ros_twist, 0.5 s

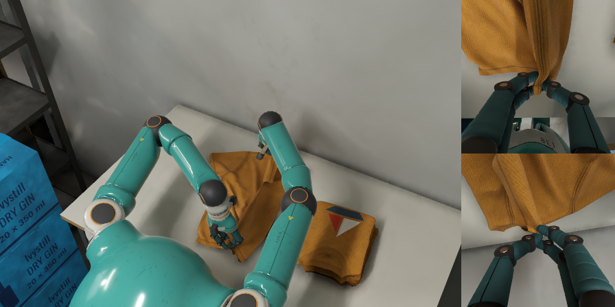R 699 109 103, 39 21 -90, -13 98 17, 0, tips 0 -1 144, 12 6 147, -12 -3 145. L 332 19 69, 10 -7 -99, 12 -99 8, 0, tips 0 11 146, 12 -5 148, -12 -3 146. Camera -362 -589 1327, 55 46 -70, 60 -80 -5

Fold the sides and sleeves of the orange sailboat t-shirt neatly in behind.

right_twist: {linear: {x: -0.002, y: -0.059, z: 0.047}, angular: {x: -0.12, y: -0.01, z: 0.00}}
right_gripper: {position: 0.000}
right_thumb: {thumb_x: 0.000, thumb_y: 0.000, thumb_z: 0.000}
right_index: {index_x: 0.000, index_y: 0.000, index_z: 0.000}
right_middle: {middle_x: 0.000, middle_y: 0.000, middle_z: 0.000}
left_twist: {linear: {x: 0.000, y: -0.031, z: 0.053}, angular: {x: -0.09, y: 0.04, z: 0.01}}
left_gripper: {position: 0.000}
left_thumb: {thumb_x: 0.000, thumb_y: 0.000, thumb_z: 0.000}
left_index: {index_x: 0.000, index_y: 0.000, index_z: 0.000}
left_middle: {middle_x: 0.000, middle_y: 0.000, middle_z: 0.000}
